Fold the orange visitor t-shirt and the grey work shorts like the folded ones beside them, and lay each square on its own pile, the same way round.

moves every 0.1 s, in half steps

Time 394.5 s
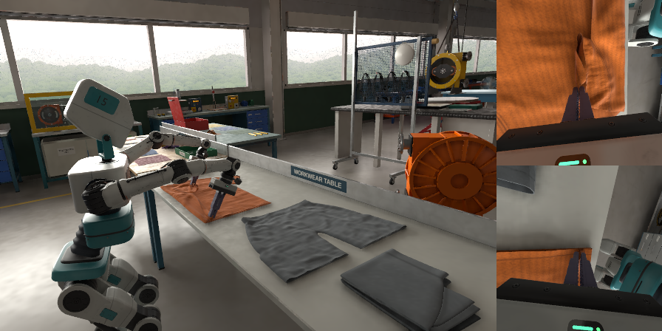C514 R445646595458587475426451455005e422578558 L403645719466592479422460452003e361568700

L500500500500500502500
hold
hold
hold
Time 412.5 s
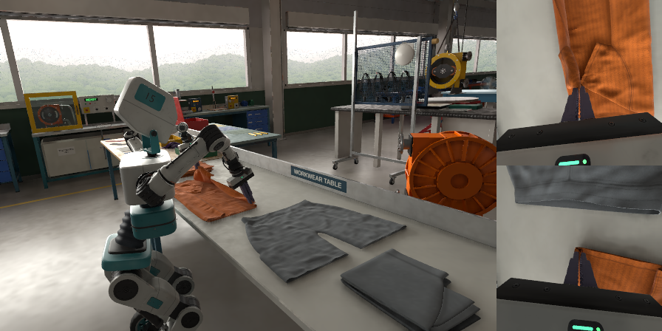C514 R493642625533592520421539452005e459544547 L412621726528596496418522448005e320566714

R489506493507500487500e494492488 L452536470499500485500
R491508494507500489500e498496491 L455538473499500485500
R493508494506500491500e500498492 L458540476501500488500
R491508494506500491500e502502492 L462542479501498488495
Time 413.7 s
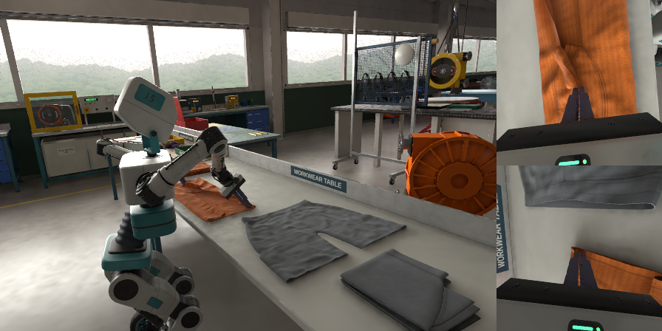C514 R489646623548582529430557457005e461546543 L394643714550587497426541447004e293572684

hold
hold
hold
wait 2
R500500498500500502497 L499500498500500500509
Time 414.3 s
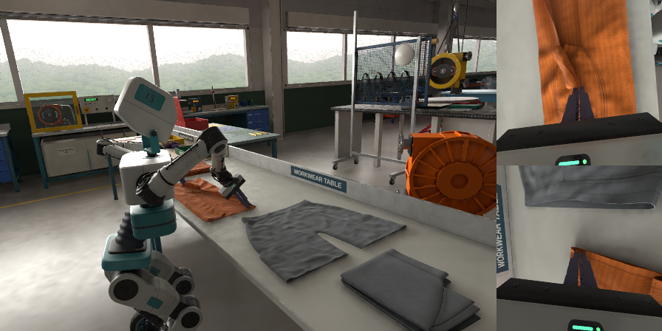C514 R489646623548583529429556457005e461546543 L393643714549587497425541447004e293572684

R499500498497500503505 L497500497498500501510
R495500495496500507500 L495500497497500505507
R493498496494500509517 L493500494496502507519
R491498494493500513500 L492500492494502509500
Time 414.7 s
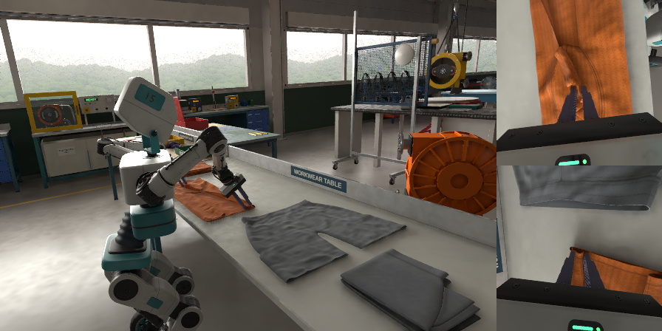C514 R488646622544586526426551455022e461545542 L392643713546589494423536447014e294571685

R489498493490500516511 L490500491493502511519
R488500491490500518500 L490500489493502513500
R486502491489500520509 L490500489493502513528
R486500491490500518500 L488502489493502513500
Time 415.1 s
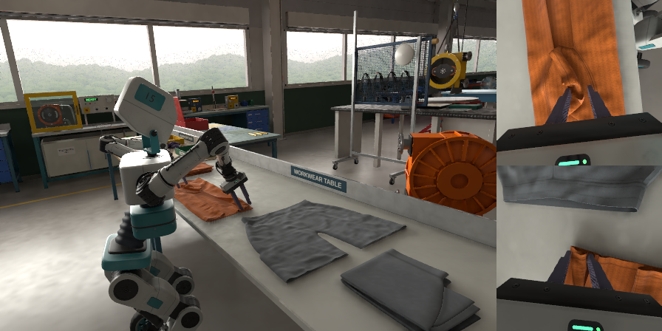C514 R485646620531593519420536452041e461547541 L390643711537592489420526446042e296568688

R486500491488500518508 L488502489493502513508
R486500491488500518500 L488502489493502513500
R484502490490500518500 L486504489493502511500
R484502488492500517500 L483504484493504511500
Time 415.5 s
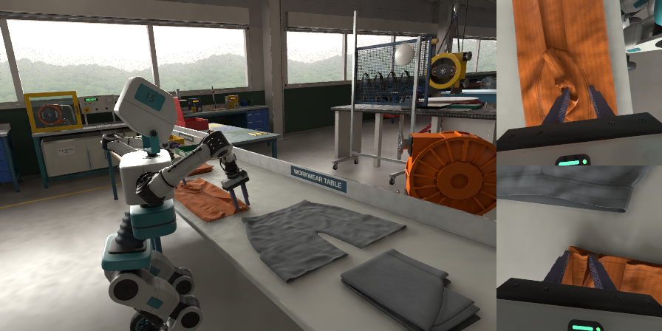C514 R482646618518598511416521449049e463550542 L387644708529594483417516446049e299566691

R485502486491500514500 L482504481493502511500
R482504488491500514500 L480504481493502511500
R480504487492500515500 L478504480493502511500
R481504485493500511500 L476504478494502509500
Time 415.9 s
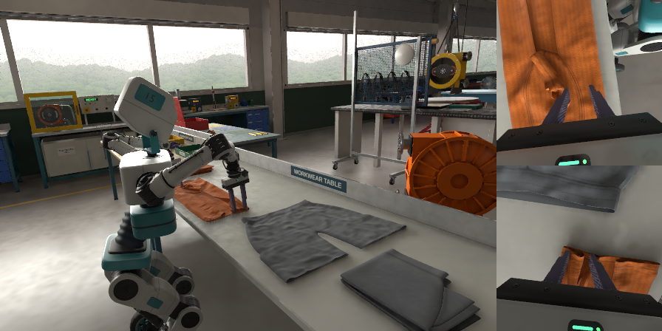C514 R478646615508600505415509448049e465552542 L382645704521595478415506447049e300564692

R479502485494500509500e498498501 L476504478494502507500
R475502484494500507500e496494499 L474502478
R473502483497500505500e498494491 L473502475497500503500
R472502481499500504500 L473500475497500503500
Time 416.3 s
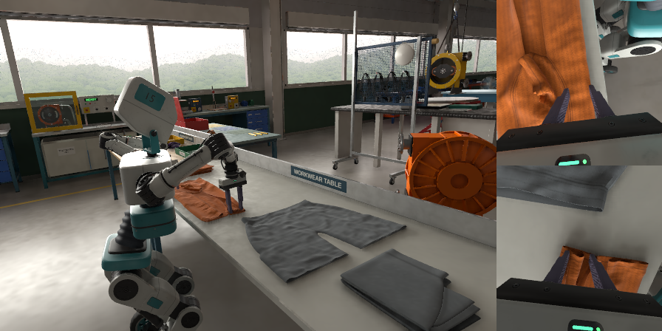C514 R473647611503600502415503448049e465551541 L377645699518595476415502448049e298563687

R473500483497500503500 L476500478e484512474
R477500484497500503500 L479500483498500501500e482522479
R482500490497500503500 L484500488496500501500e488522489
R489496493 L492496492497502503500e492518500
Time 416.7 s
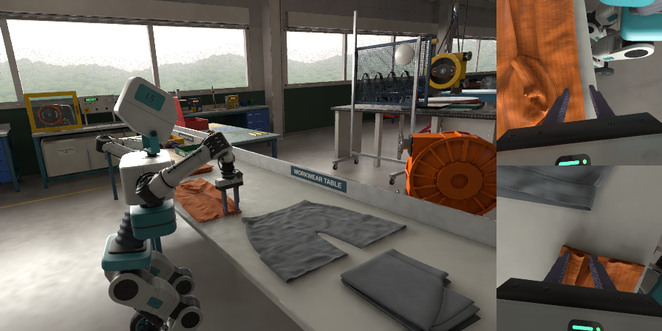C514 R468647608501600500415501448049e464550539 L373645695517595474415500448049e294567683

R491490496 L497492497497502503500e498516508
R493482496 L498484500497500503500e498514508
R495476497 L499476498497500503500e496516507
R497468497 L499470498e498522510
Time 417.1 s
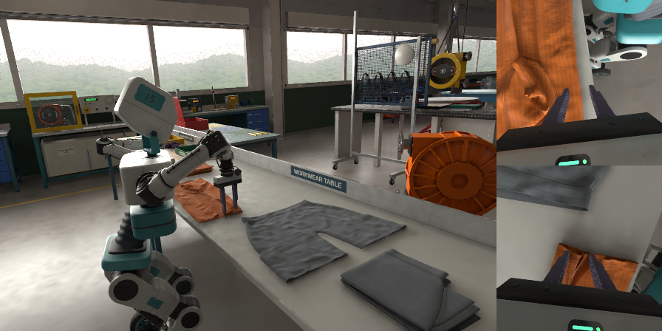C514 R467643607501600500415500448049e463549537 L372642695514595472415498448049e294570684

R496466499 L498466500499502504500e497526514
R498468500 L498470500e501524515
R500472500 L500474500498500501500e503518513
R500480502 L500482500498500501500e503516513
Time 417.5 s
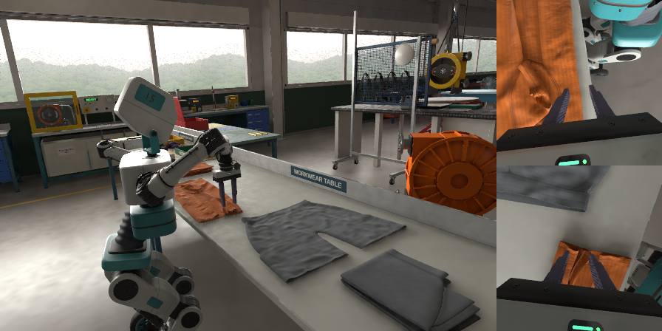C514 R466636607500600500415500448049e461546536 L372634694512595471414496449049e294575687

R500488500 L500490500e502516511
L500496500
L500498500
hold
hold
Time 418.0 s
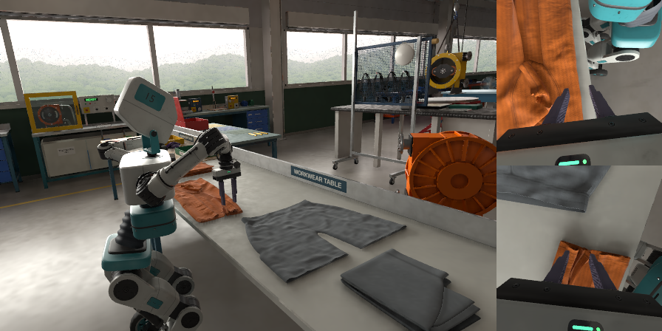C514 R466635607500600500415500448049e461546536 L372633695512595471414495449049e294577688

R501500502 L505500503
R501500504500500502495 L510498509501500502495
R504502507 L519496517504500507500
R506504510500500502489 L530494521506502510489
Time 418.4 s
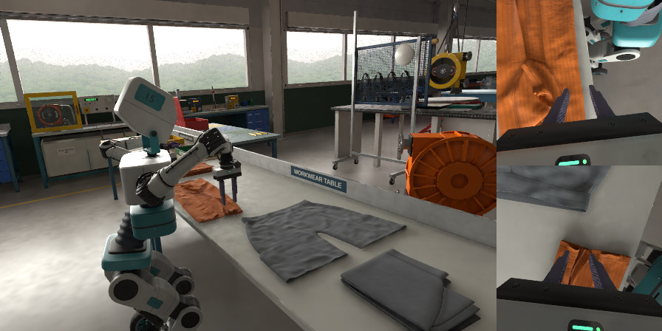C514 R467635608500600500415500448049e461546537 L374633696510596472414494449049e297576692

R508504510499500504500 L539494528506502510500
R509504512497500503485 L544496533507500512486
R509506514497500503500 L546498533509500512500
R509506514499500504495 L548498534509502512494
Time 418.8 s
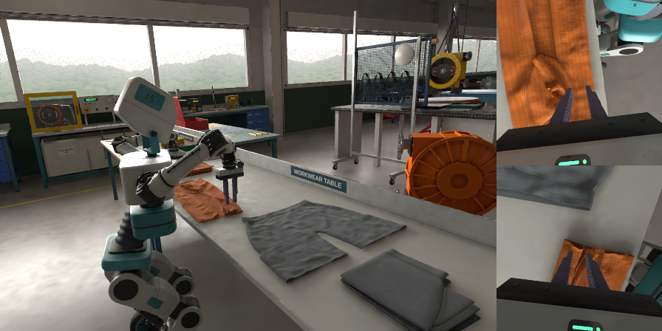C514 R469636611497600498415496448032e462548540 L383632703500597477415489449033e309573707

R509508512499500504500 L546500533507502512500
R509508512497500503496 L544504533508500510496
R507510512497500503500 L544510533508500508500
R507512512499500504495 L544514531506502508495
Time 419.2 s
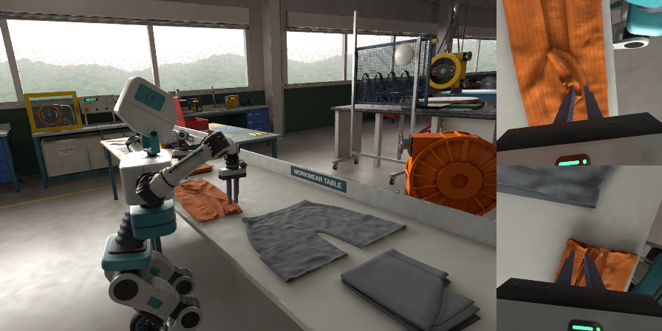C514 R470638614494600496415493448023e464551544 L393633711492598483415484449023e324577720

R510512511499500504500 L544520531506502510500
R508512510497500505497 L542524530508500508500
R506512510 L537526527506500508500
R506512508498500501500 L530522521505502505496
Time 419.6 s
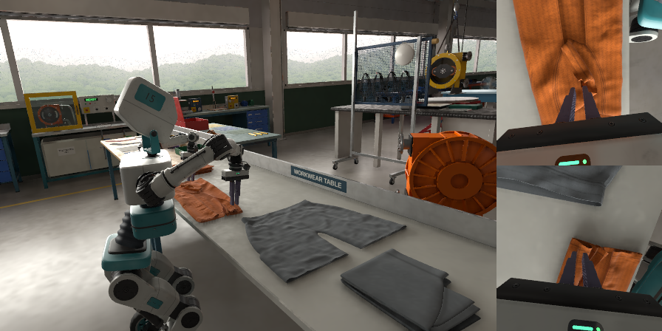C514 R472640616491599495415489448015e465554548 L402638717485598487416480449018e338586727

R505508503500500502500 L521516515505502503500
R501504502500500502500 L512510509503500503500
L507504504
L501502502
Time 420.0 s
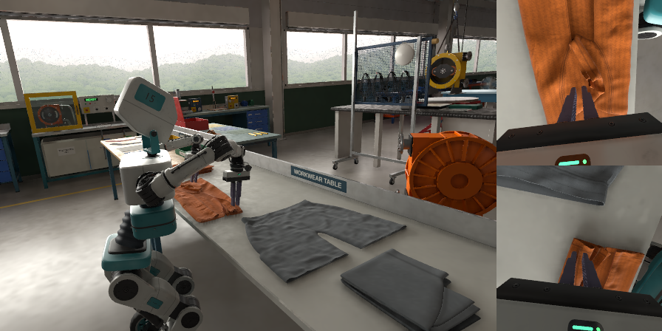C514 R473642617489599494415488448015e466555549 L405640719483598489417479449014e344590729

hold
hold
hold
hold
R500506498 L499506498
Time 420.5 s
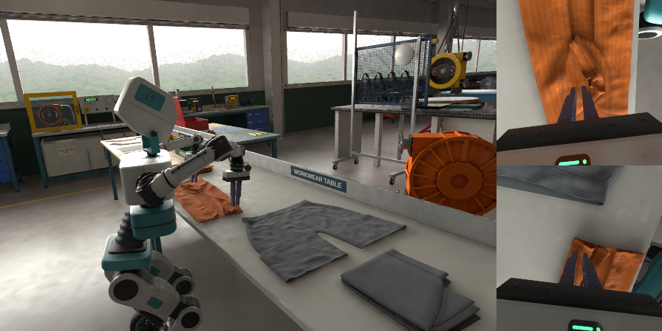C514 R473642617490599494415488448015e466555549 L405640719483598489416480449014e343590729

R500514498 L499512496
R500520500 L497518495
R500520500 L496522493
R500518500 L496520493
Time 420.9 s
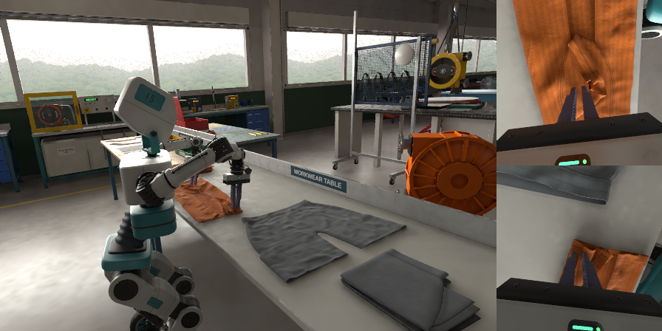C514 R473646616489599494415488448015e467557550 L404644718483598489416480449014e342589729

R500514500 L499516496
R500510500500500500497 L500510498
R500504500500500500496
R500502498500500500509
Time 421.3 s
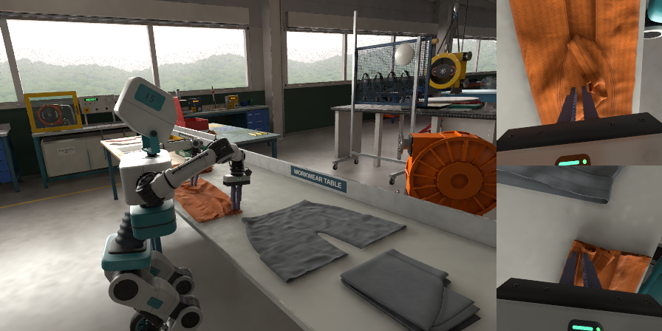C514 R473647616490599494415488448012e467558550 L404646717483598489416480449014e341588728

hold
hold
hold
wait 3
L500502500
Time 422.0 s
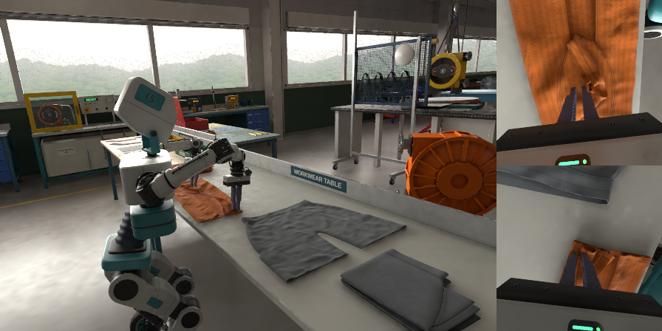C514 R473647616490599494415488448014e467558550 L404646718483598489416480449014e341588728

R500502502 L500504502500502498500
R500502502498500500500 L498506501
R500504502 L498506500
L500506500
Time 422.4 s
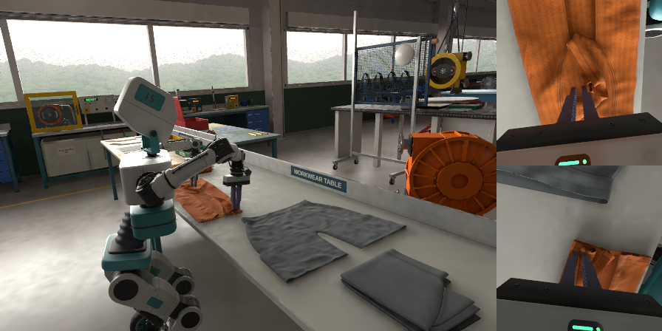C514 R473647617490599493415488448014e467558551 L404647718484598490416481450014e340587728

L500508500
L499508498
R500504500
hold
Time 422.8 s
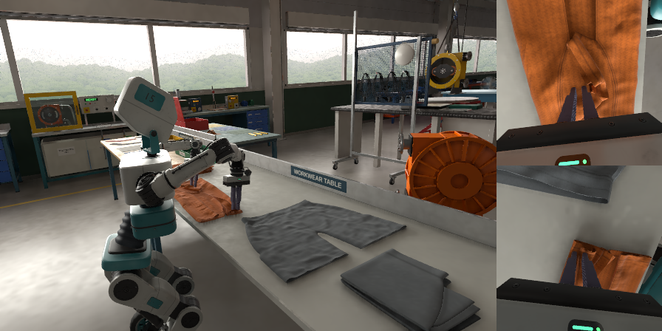C514 R473648617490599493415488448014e467558551 L404647718484598490416481449014e340587728

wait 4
R500504500
R500504500500500498504 L498506500500500500504
R502504500 L497506497502500499500
R504502501503500497508 L495506497503500497509
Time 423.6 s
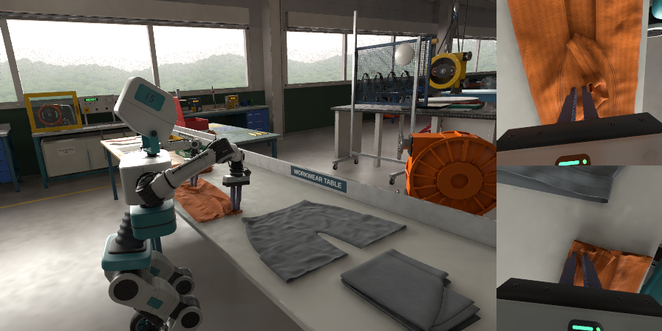C514 R473648617491599493415489449017e467558551 L404647717485599491416483449014e339586728

R503502503 L493506496501500496500
R501502502502500499504 L495506497501500494506
R503504503500500498500 L495506497503500497500
R503502503501500496505 L495506497503500497507
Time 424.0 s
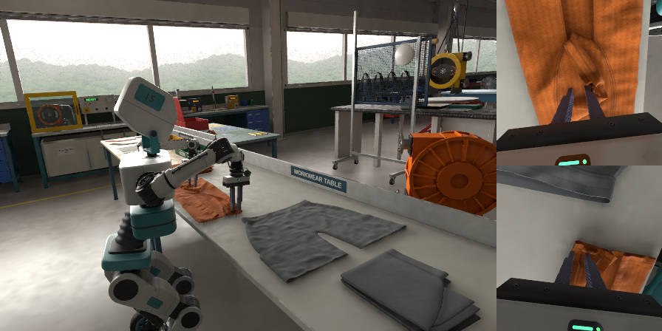C514 R473648617492600495415491448025e467557550 L403647717489599494415487449028e335583726

R503502503 L493506496501500496500
R503504503500500498505 L493508496501500496507
R505504505502500499500 L493506496
R503504505502500499506 L493506496500500498507
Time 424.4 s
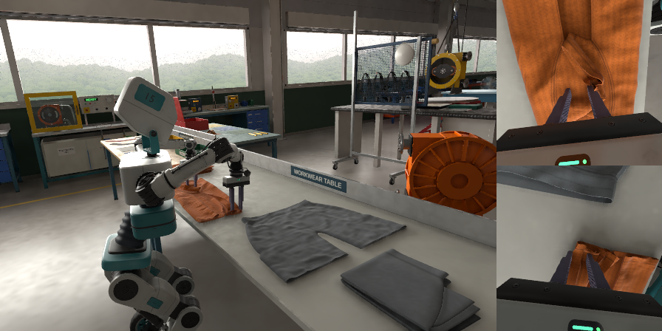C514 R474648618494600496415493448035e467557550 L402648716492600495415491449041e332580724

R503502503 L491506494
R503502503500500498506 L491506494500500500507
R505504505 L491506494500500500500
R505504505500500498506 L493506496500500500508
